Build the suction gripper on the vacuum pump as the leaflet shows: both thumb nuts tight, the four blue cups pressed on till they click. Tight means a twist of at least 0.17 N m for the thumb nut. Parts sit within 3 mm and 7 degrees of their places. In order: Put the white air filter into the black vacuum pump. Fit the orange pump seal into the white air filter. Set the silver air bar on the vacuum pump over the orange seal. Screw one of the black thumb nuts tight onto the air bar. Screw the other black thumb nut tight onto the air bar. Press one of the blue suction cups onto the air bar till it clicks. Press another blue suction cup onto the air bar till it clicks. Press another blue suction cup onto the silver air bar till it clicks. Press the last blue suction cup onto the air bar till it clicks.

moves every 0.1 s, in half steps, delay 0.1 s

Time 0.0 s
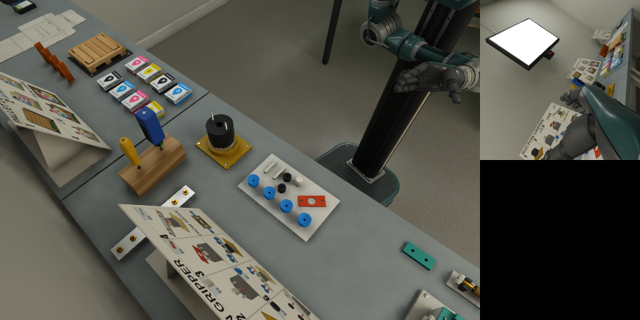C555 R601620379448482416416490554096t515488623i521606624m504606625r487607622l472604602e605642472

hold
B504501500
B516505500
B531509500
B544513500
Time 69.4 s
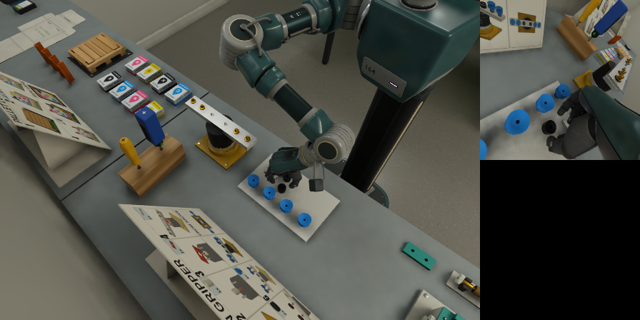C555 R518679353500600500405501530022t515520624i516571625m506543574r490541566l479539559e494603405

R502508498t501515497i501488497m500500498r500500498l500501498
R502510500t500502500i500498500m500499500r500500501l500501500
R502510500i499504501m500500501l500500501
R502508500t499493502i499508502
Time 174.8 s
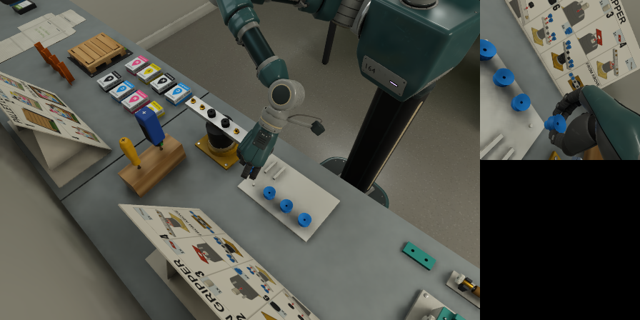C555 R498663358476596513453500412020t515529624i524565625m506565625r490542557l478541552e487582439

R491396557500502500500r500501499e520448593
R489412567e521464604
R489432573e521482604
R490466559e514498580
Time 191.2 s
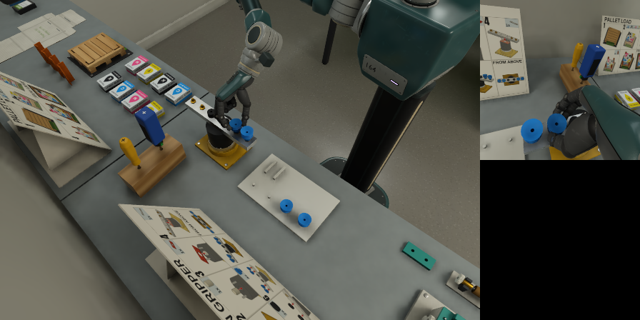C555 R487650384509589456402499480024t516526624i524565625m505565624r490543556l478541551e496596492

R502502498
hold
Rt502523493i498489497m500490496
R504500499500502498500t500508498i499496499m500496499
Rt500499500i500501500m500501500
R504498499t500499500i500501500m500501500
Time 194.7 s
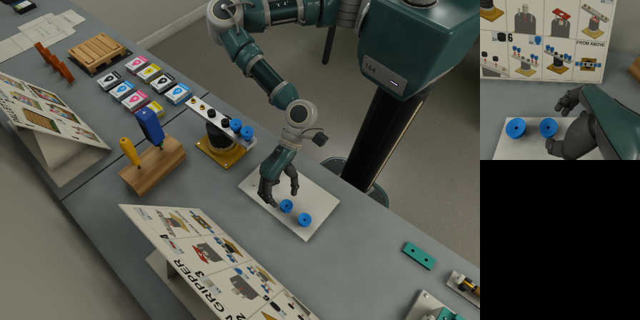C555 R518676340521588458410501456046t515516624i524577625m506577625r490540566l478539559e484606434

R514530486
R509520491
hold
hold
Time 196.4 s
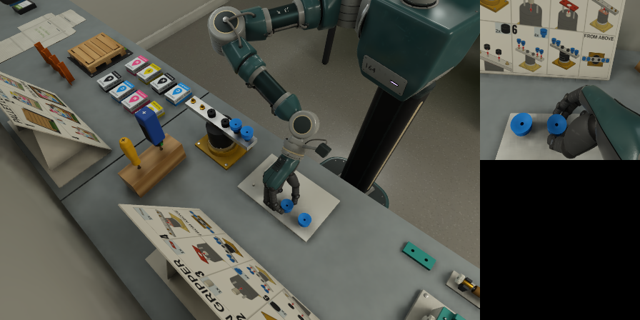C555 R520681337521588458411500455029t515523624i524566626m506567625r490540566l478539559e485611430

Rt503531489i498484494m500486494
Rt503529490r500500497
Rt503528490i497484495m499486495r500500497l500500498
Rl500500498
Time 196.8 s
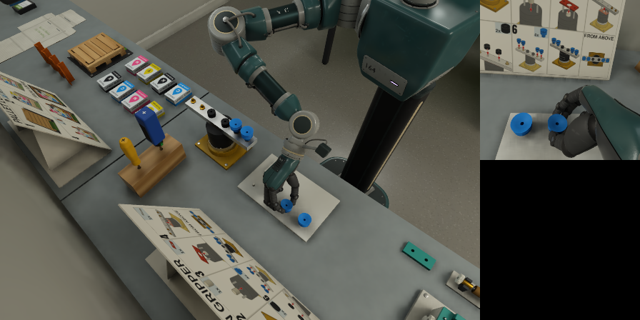C555 R520681337521588458411500455021t515528623i524564625m507565624r490540562l479539556e485611430

Rr500500497l500501498
R502496500m499488495r500500497l500501498
R504488501
R504474501m500488495r500501498l500501498
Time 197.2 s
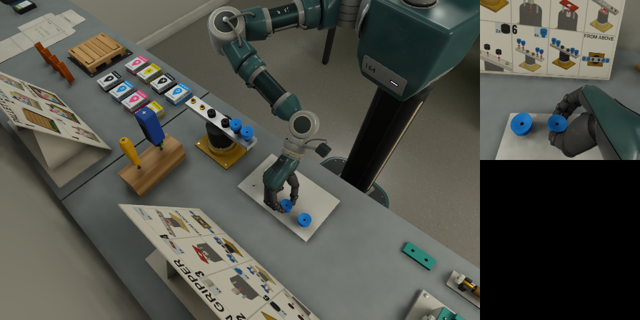C555 R520681337521588458411500455021t515528624i523563625m505564624r491540559l479540554e485611430

R502450502500506500500
R499420504500512500500
R495398511500516500500t502527490r499501499l500501499e498432512
R487390523502518500500e499422524
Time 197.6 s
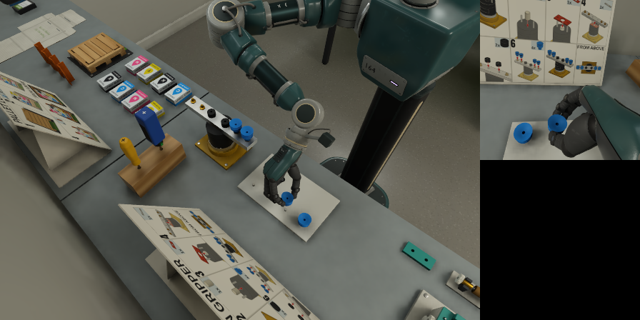C555 R519669338519588457408500460021t515528624i523563625m506564624r491541557l478541552e485605431

R475394537502520500500e498430544
R465402552500520500500r500502499l500500499e500436566
R453416565500520500500e501450583
R446430576500520500500
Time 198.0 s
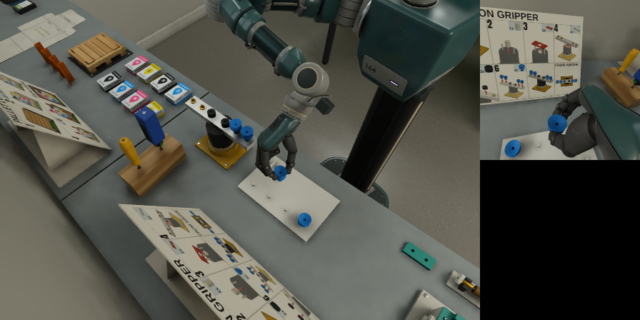C555 R513648346513588455404500473021t515528624i523563625m506564624r490542556l478542551e485591439

R439446583502520500500
R435458586502518502500
R434470588500518500500
R434480592500520500500e527510620
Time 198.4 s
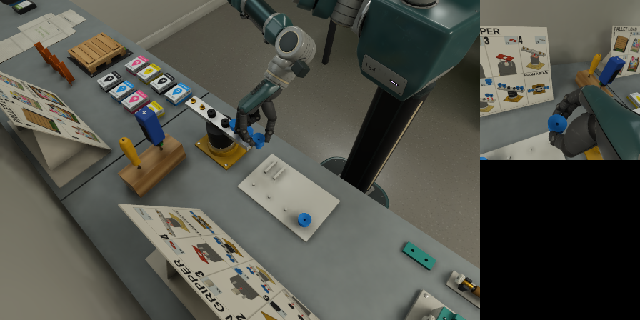C555 R500638363506588454401500486021t515528624i523563625m506564624r490543556l478542551e486586460

R432486594500520500500
R432492592502520500500
R432498592502520500500t501527490
R430500594502520502500
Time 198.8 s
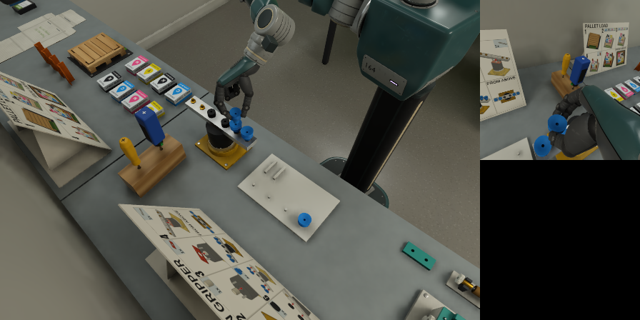C555 R486636383501588453400501500021t515528624i523563625m506564624r490543556l478542551e493590483

R430504594500520502500
R432508594500520500500
R434516588500520500500
R439524583500520502500
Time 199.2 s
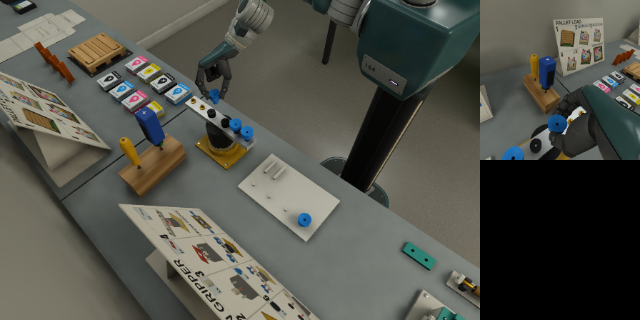C555 R472637402494588454401501513021t514528624i523563625m506564624r490543556l478542551e503598502

R451532564500516502500
R473534539502512500500
R490526515
R500514502
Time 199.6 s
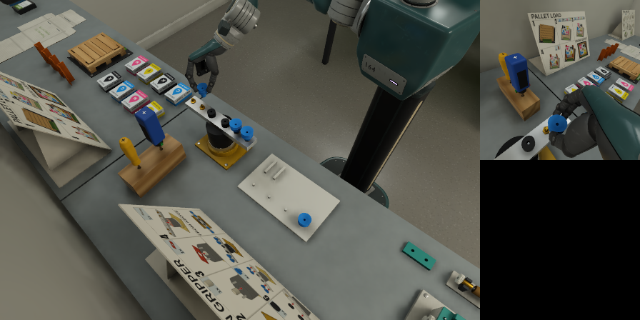C555 R463643414489589455403500523021t514528624i523563625m506564624r490543556l478542551e511603510

hold
hold
R504498501
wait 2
R502500496
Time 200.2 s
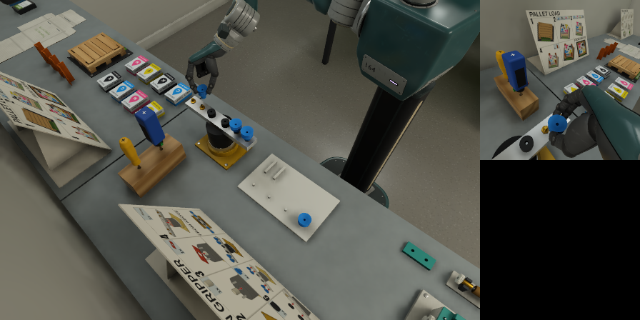C555 R463645414489589455403500524021t514528624i523563625m506564624r490543556l478542551e511603510

R501500494
R499502490
R500500488500500498500
R500500488
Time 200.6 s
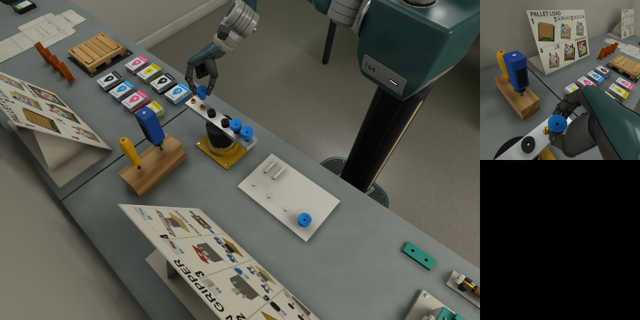C555 R462645412489589455403500523021t514528624i523563625m506564624r490543556l478542551e510603510

R500500488
R499502490500500498500
R500502488
R500502488502500498500e493488493
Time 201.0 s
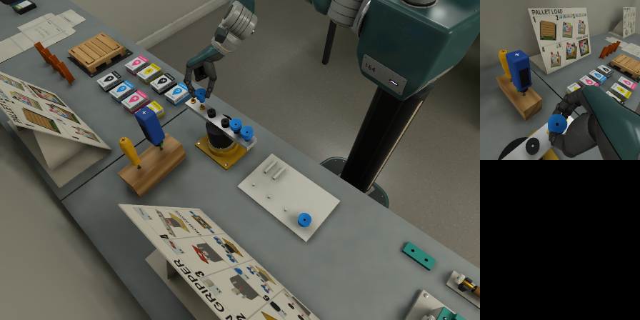C555 R462645410491589455403502524022t514527624i523564625m506565624r490543556l478542551e508602508

R499502490
R501502492i499486495
R502508496
R502510498
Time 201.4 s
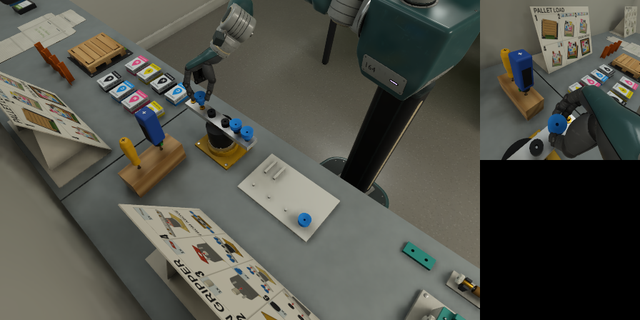C555 R461646408491589456403502524024t514526624i525564625m506565625r490543556l478542551e506600505

R502510500t501526491i497487496m499488495
R502510498t501521494i498490497m499491497
R504510499
R502512498t502521494i498490497
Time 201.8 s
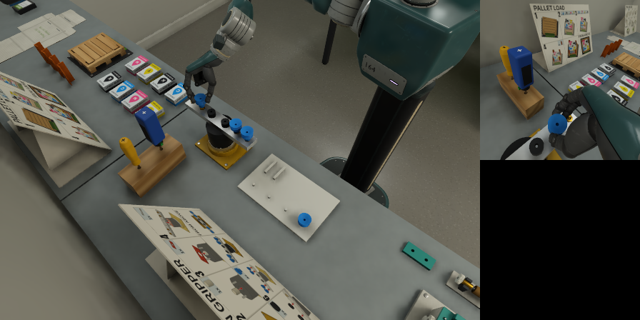C555 R461649408491589456403502524025t513525624i525564625m505566625r490543556l478542551e506600505

R502512500
R502510500
R504514501t503524492i498488496m500489496
R504518499t503527491i497486495m500488495
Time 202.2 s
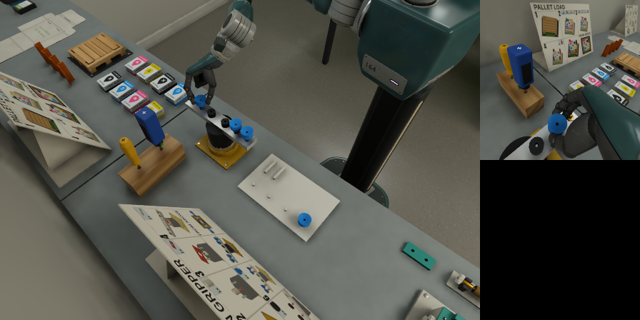C555 R461650408491589456403502523025t514525624i525565625m505566625r490543556l478542551e506601505

R504522501t503530490i497485495m500487495
R502526498
R502528498
R500500498500500498500t503530489i496484495
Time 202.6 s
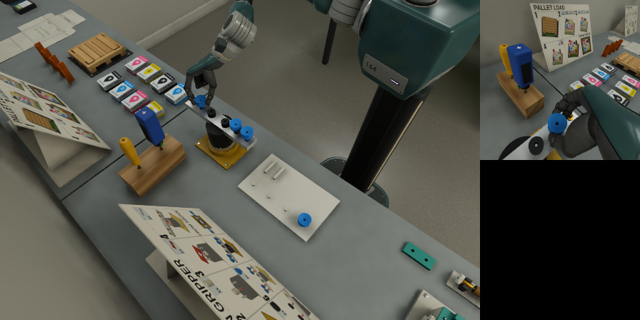C555 R461650409490589455403501523024t515526624i525564625m506565624r490543556l478542551e506601505

hold
hold
R504502499
hold
hold
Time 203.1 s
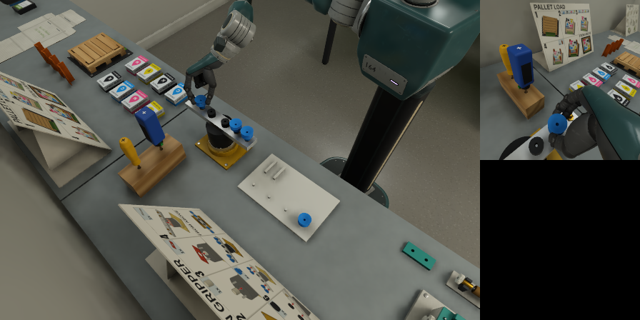C555 R461650408491589455403502523024t514525624i524565626m506565624r490543556l478542551e506601505

R504502499502502498500t503521494i499490497m500491497
R504500499t501505499i500498499m500498499
Rt500499500i500501500m500501500
R504498499t500499500i499501500m500501500
R504494499t500498500i499502500m500502500
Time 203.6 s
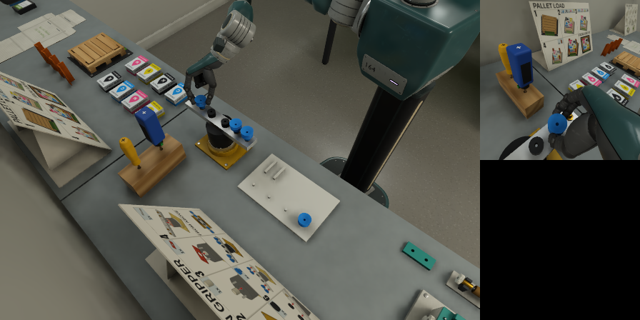C555 R461650409491589456403502524027t514524624i524566626m506567624r490543556l478542551e506601505

R504490499t500498500i499502500m500502500
R502478498t500494500i500508500m500507500r500499502l500499501
R504464497500498500500t501493500i500510499m500509500r500497504l501497503
R516446482500492502500t501495500r500499505l500499504
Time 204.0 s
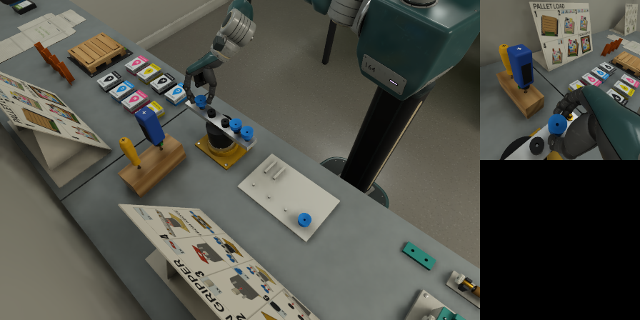C555 R461648408492589456403503524034t514521624i523570626m506570625r490543556l478542551e506601505

R535438462500484500500i500503500r500499503l500499503
R556450437500480500500r500501504l501499505
R571474420500478500500
R578496411498476500500r500501503l501500504e461470439
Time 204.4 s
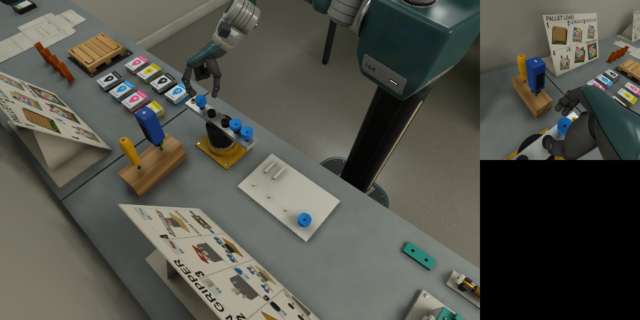C555 R467638402495589455401502515046t515516624i524578625m506578625r490541561l478539556e503597502

R578506409498476500500m500500501r500500502l500500502
R578512411498476500500
R580518411498478500500r500499501
R580520411498478502500
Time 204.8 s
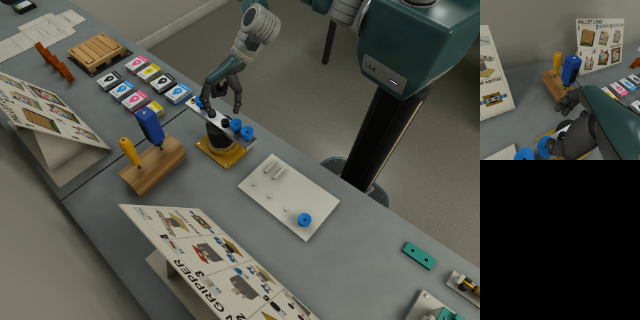C555 R482638383503589455400502499046t515516624i524577626m506578626r490542565l479539559e494592487

R580522411500476502500r500499501e466486403
R578522413500476500500e472490402
R576524413498478500500e479494398
R578528413498478500500
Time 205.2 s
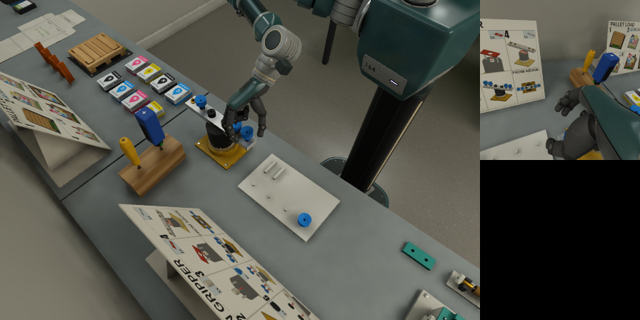C555 R497643365509589455401502483046t515516624i524577626m506578626r490541566l479539560e487589467

R576530413498476500500
R575536415498476500500
R573544419498478500500
R570554422498478500500e506532404
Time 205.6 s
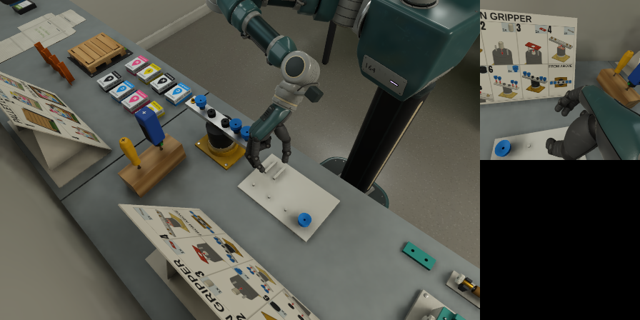C555 R512649348517588456405502468046t515516624i524577626m506578626r490541566l479539560e484591445

R563564429498478500500
R552578444498478502500
R537584460498480502500
R521572478500484500500
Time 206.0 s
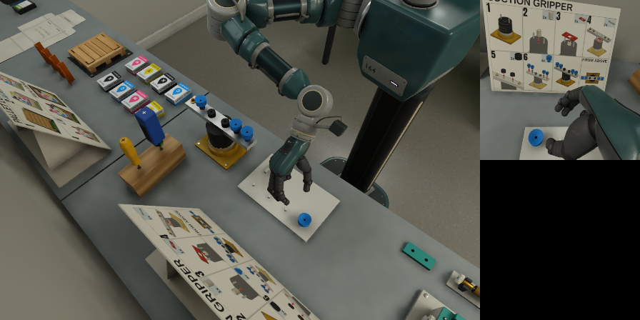C555 R525662333523588459412501453046t515516624i524577626m506578626r490540566l479539560e485599427

R509550493500490500500
R502524500
hold
hold
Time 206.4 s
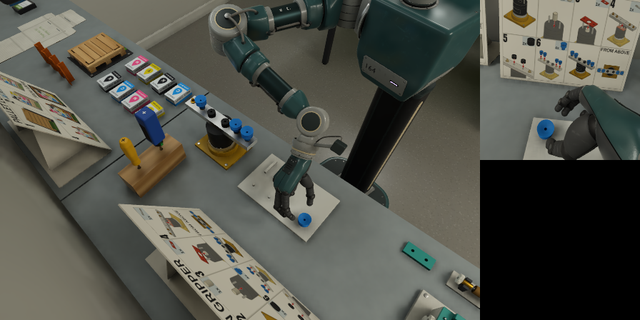C555 R527673331526588461416501446046t515516624i524577626m506578626r490540566l479539560e486607425

R506508497500498500500
R511518491
R516530486498498502500
R518536484
